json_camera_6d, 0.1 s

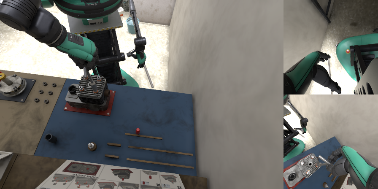R -186 -94 501, -22 51 83, 93 -15 34, 2, tips 16 37 124, 24 55 125, 6 54 126, -10 42 57, -22 41 52. L -55 -252 1150, -49 -7 87, -57 -73 -38, 96, tips 15 12 123, 21 -106 124, 4 -106 125, -13 -107 122, -28 -104 102. Base. Camera 1522, 6 -48 -87
{"right": {"position": [-0.186, -0.094, 0.501], "rotation": [-0.295, -0.848, 0.440, 0.930, -0.149, 0.335], "gripper": 0.002, "thumb": [0.016, 0.037, 0.124], "index": [0.024, 0.055, 0.125], "middle": [0.006, 0.054, 0.126], "ring": [-0.010, 0.042, 0.057], "little": [-0.022, 0.041, 0.052]}, "left": {"position": [-0.055, -0.252, 1.150], "rotation": [-0.664, 0.677, -0.317, -0.568, -0.733, -0.375], "gripper": 0.096, "thumb": [0.015, 0.012, 0.123], "index": [0.021, -0.106, 0.124], "middle": [0.004, -0.106, 0.125], "ring": [-0.013, -0.107, 0.122], "little": [-0.028, -0.104, 0.102]}, "base": [0.000, 0.000, 0.000]}

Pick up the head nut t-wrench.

{"right": {"position": [-0.186, -0.094, 0.503], "rotation": [-0.295, -0.848, 0.440, 0.930, -0.149, 0.335], "gripper": 0.000, "thumb": [0.017, 0.044, 0.122], "index": [0.023, 0.051, 0.124], "middle": [0.006, 0.050, 0.124], "ring": [-0.011, 0.043, 0.057], "little": [-0.021, 0.041, 0.053]}, "left": {"position": [-0.055, -0.252, 1.150], "rotation": [-0.664, 0.677, -0.317, -0.568, -0.733, -0.375], "gripper": 0.096, "thumb": [0.015, 0.012, 0.123], "index": [0.021, -0.106, 0.124], "middle": [0.004, -0.106, 0.125], "ring": [-0.013, -0.107, 0.122], "little": [-0.028, -0.104, 0.102]}, "base": [0.000, 0.000, 0.000]}
